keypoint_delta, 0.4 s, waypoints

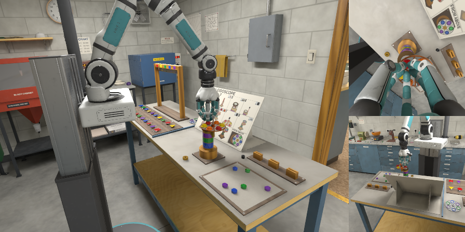R 138 332 933, 0 100 0, 47 1 -88, 11, tips 0 -13 147, 14 -5 147, 8 11 147, -8 11 147, -13 -4 147. Base. Camera 535, -2 32 95, 100 6 0

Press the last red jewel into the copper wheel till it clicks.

R500509500505501490494501509t500504498i494502497m496496497r504495497l506502497
